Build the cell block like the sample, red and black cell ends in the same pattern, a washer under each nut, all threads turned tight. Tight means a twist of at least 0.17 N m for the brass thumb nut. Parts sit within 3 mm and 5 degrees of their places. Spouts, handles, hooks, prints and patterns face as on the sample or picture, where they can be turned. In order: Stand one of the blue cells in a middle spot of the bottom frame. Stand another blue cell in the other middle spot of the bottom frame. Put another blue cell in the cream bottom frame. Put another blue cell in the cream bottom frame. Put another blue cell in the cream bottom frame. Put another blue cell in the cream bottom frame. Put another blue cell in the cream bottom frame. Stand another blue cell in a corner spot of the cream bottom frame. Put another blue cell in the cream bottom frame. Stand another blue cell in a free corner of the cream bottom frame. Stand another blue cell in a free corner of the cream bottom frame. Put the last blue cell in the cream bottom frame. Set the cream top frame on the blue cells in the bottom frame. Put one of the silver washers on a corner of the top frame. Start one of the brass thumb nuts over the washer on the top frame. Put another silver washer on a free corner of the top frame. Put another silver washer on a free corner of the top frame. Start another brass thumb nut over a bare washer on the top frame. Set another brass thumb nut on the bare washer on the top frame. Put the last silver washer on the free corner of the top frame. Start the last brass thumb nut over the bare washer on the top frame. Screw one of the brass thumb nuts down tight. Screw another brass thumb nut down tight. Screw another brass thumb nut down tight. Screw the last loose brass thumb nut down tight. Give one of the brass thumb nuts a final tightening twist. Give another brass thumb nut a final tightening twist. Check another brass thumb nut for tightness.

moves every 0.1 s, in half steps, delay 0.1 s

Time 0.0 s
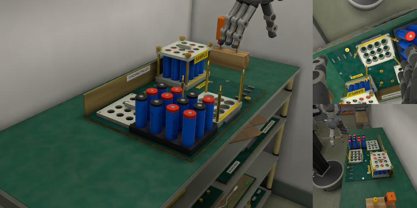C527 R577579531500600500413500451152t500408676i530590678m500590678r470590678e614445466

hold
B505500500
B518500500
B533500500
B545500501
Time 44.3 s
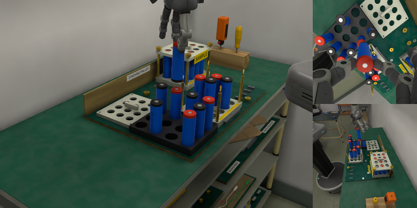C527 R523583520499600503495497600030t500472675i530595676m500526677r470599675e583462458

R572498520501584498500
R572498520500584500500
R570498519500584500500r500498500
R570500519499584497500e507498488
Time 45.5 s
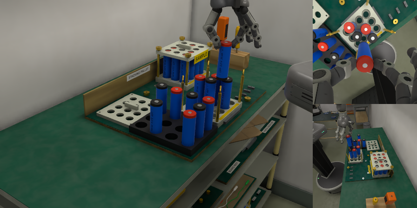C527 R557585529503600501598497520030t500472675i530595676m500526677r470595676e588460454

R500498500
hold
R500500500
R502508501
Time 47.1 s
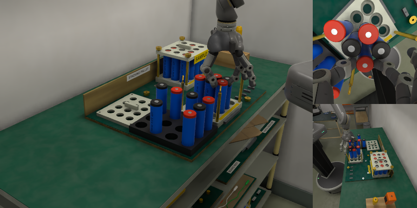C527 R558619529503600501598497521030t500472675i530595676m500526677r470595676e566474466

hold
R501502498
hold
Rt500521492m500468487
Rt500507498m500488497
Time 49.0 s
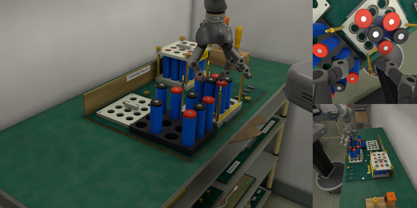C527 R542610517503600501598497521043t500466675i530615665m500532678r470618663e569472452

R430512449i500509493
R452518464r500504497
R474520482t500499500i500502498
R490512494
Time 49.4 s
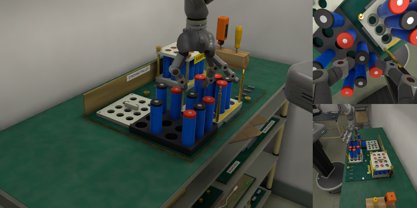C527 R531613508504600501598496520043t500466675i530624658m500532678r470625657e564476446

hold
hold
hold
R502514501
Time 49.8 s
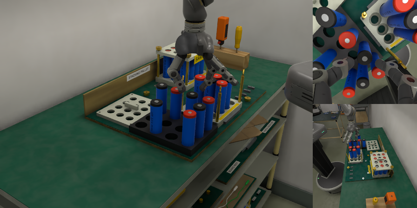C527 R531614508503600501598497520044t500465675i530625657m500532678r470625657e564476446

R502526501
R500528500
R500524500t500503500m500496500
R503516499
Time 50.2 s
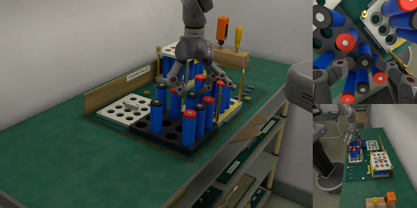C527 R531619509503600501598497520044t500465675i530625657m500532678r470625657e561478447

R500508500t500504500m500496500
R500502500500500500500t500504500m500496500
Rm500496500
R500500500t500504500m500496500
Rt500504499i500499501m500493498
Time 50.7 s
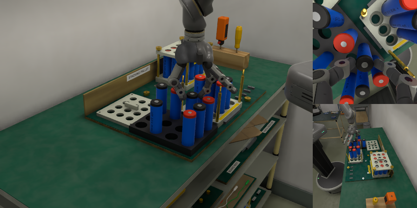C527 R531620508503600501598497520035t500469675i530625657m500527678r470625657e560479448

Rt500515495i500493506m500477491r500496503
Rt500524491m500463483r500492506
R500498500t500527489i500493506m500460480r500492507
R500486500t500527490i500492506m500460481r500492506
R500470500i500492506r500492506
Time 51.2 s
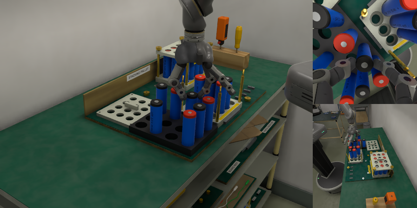C527 R531620508503600501598497520031t500471675i530618663m500525677r470618663e561479448

R502450501i500492506r500491506
R502430501500498500500i500492505
R502412504500488500500i500492505r500501499
R507404509500474500500
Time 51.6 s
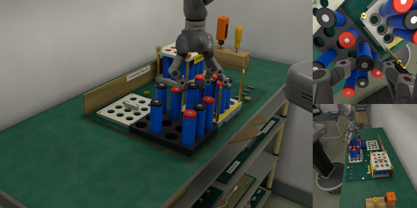C527 R531611509503600501598497520030t500471675i530610669m500525677r470604673e566474446

R511414516498450499500i500493504
R516430524499428497500e557462525
R519450527501416498500e550470530
R519466527500414500500i500497501e545476534
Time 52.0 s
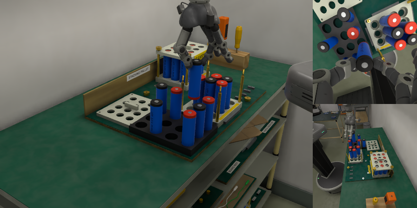C527 R534591513503600502580497561030t500472675i530601674m500525677r470602674e583462450

R520476528500416500500
R519480527500416500500i500497501
R517484526500416500500i500496501
R520488526501418498500
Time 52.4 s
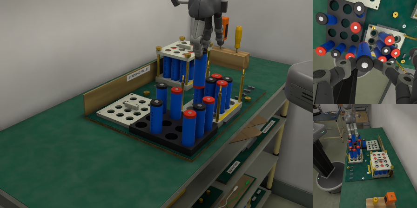C527 R538586519501600503526497596030t500471675i530598675m500525677r470602674e591459457

R520492526501420498500
R518494525500422500500
R514496523500434500500
R513496517500448500500
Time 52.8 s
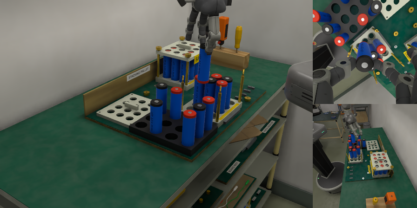C527 R542585524499600504467496594030t500472675i530594676m500525677r470602674e596458462

R507496511500462500500
R505498508500476500500
R502498504500488500500
hold
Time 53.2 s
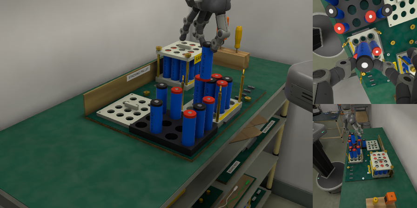C527 R543585527498600503444496583030t500472675i530594676m500525677r470602674e597457464

hold
hold
R502508501500498500500
R502522501
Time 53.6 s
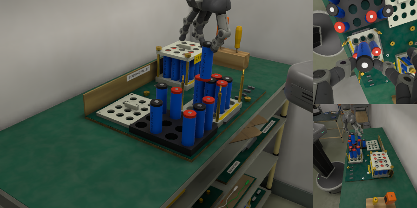C527 R543585527498600503443496582030t500472675i530594676m500525677r470602674e596458464

R503544499500498500500
R500562500
R500582500e440528515
R500594500
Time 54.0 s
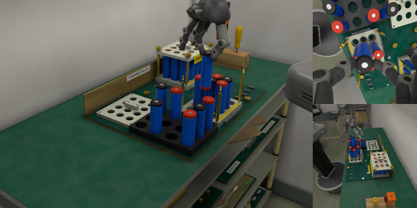C527 R543596527498600503442497581030t500472675i530594676m500525677r470602674e586462467

R502586501
R502568501
R499546497
R496532495
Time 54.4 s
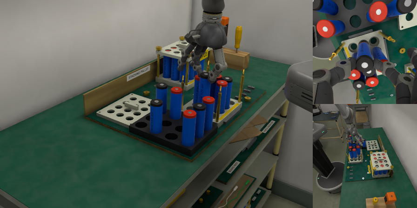C527 R543614527498600503442497582030t500472675i530594676m500525677r470602674e576468472

R497524498
R500520500
R500510500
hold
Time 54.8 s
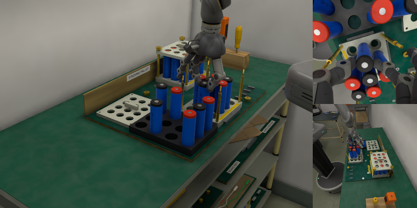C527 R543619526498600503442496582030t500472675i530594676m500525677r470602674e574470474

hold
Rt500520493m500469487r500505497
R500500500t500507498m500489497r500502499
Rt500499500m500501500r500501500
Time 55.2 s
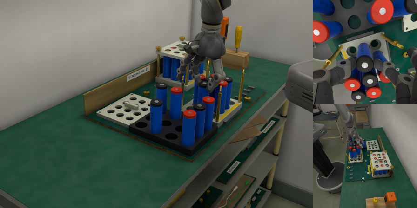C527 R543619526498600503442496582031t500471675i530594676m500526677r470604673e574470474

Rt500498500m500502500r500499501
Rt500498500
hold
R498496499t500496500i500506498m500503500r500504498
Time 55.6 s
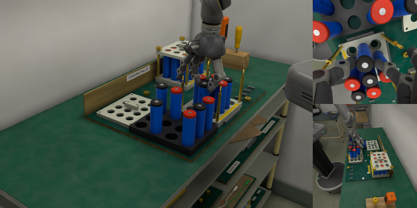C527 R542619526498600503442496581036t500469675i530594676m500528678r470601675e574470474

R498484496500498500500t500496500m500504500
R492468493500494500500t500497500i500506497r500506496
R476456478500482500500i500514492r500512492
R456452464500466500500i500516490r500512492
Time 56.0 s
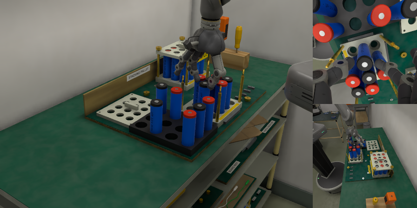C527 R540613524497600503437496578043t500466675i530603672m500532678r470608670e577467471

R439464450501454498500t500499501i500518488r500511492
R428478441501446498500i500513490r500507494
R423492438498444499500i500509493r500507494
R422498440498442499500i500506495
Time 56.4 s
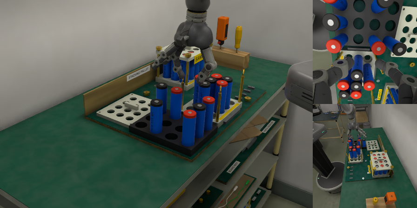C527 R527608514497600503415496552044t500465676i530620661m500532678r470618663e579466467

R423502438500442500500m500501500r500508493e474516485
R423506438499444502500r500505496e471518485
R430514442499448502500r500505496
R440520453499456502500
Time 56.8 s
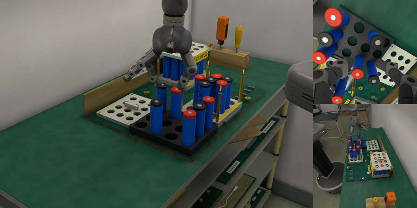C527 R510609500497600501401497511045t500465676i530624657m500533678r470623658e573469464

R462524470499472502500r500501499
R481524484499486502500r500501499
R494516494
hold
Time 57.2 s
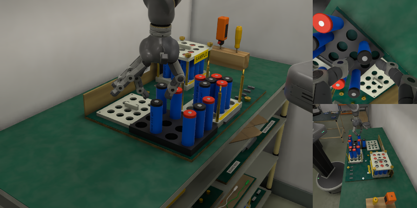C527 R503614494497600500400497492045t500465676i530624657m500533678r470623658e567474464

hold
hold
hold
R502512501
R502524501
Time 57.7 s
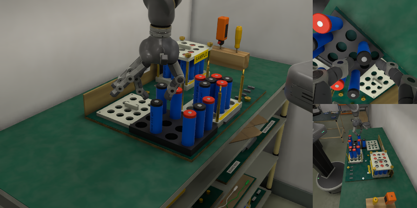C527 R503614494496600500400496492045t500465676i530624657m500533678r470623658e566474464

R502530501
R500524500t500504500m500497500
R500516500t500505500m500496500
R500508500t500505500
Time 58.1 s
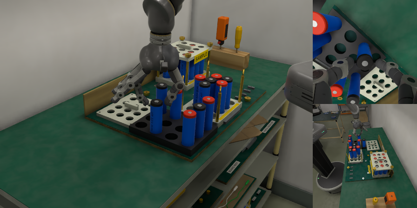C527 R503620494497600500400497492043t500466676i530624657m500532678r470623658e564477465

Rt500505500m500496501
Rt500505500m500496501
Rt500501500m500496500
R500500500t500505499m500492498r500501499
Rt500515495i500494505m500477491r500498502
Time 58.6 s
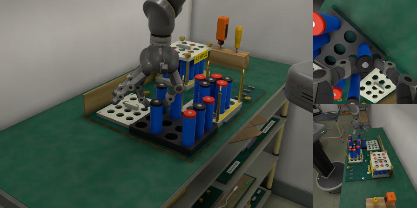C527 R503620494496600500400496492034t500470676i530624657m500528678r470623659e564477466

Rt500526490i500493506m500463483r500494505
R500498500t500529488i500493506m500459480r500491507
R500486500t500529488i500492506m500459480r500491507
R500472500i500492506r500493505
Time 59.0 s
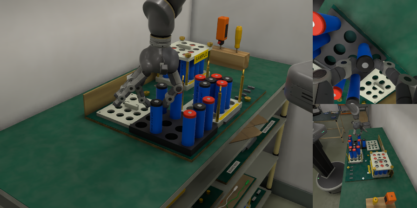C527 R503620494496600500400496492030t500472675i530617664m500526677r470612668e564476465

R500454500i500492506r500497502
R502436501i500492505
R502418501i500492505r500501499
R502406501i500493504
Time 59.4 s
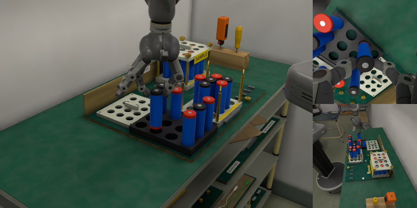C527 R503607494496600500400496492030t500473675i530607670m500526677r470606672e571470464

R505400508501498498500i500492504
R511402516
R524412533500498500500i500494503r500504497
R540426550500498500500i500494502
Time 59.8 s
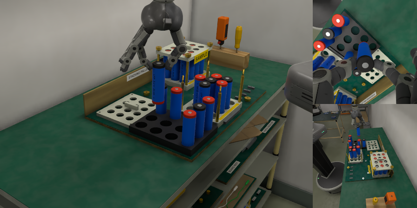C527 R505586498496600500401496491030t500473675i530599674m500526677r470603673e583463463

R553448567498496499500e539482509
R558468574498496499500
R561486578501496498500
R562494579501496498500
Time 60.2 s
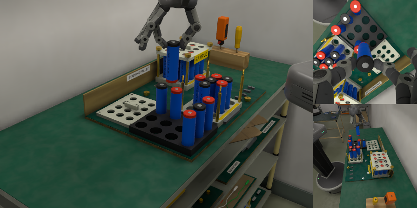C527 R516579511496600499401496488030t500473675i530594676m500526677r470602674e590460464

R564498580501494498500
R564500580500494500500
R562500579500496500500
R562498579501496498500
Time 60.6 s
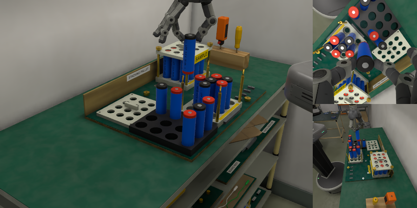C527 R532579531496600499401496484030t500473675i530594676m500526677r470602674e595459471

R559502577501496498500
R556508570500496500500
R547516558
R534520544503498499500
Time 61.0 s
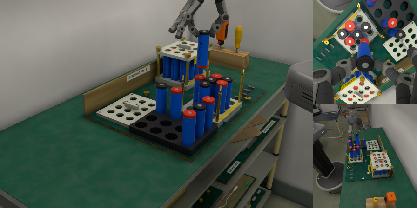C527 R544581546496600499402496481030t500473675i530594676m500526677r470602674e595460478

R520520526
R508516510
R503508502
R503502499500500500500
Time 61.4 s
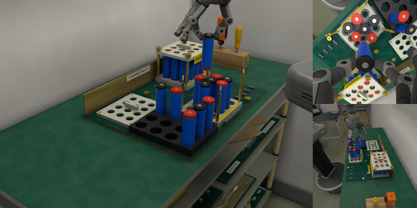C527 R547585550497600500402497480030t500473675i530594676m500526677r470602674e594462480

hold
hold
R498508499500496500500
R499522497500494500500
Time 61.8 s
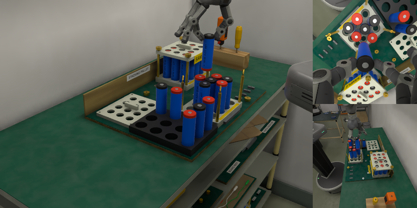C527 R547585550497600500402497480030t500473675i530594676m500526677r470602674e594462480

R501544498e478514510
R500562500e468520518
R500580500e464526530
R502592501e461532538
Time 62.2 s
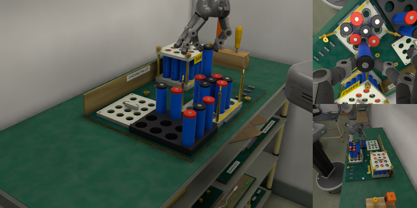C527 R547599550497600499403497478030t500473675i530594676m500526677r470602674e587466485

R502586501e465534535
R500568500e473530530
R499546502e481522524
R500530504e487516518
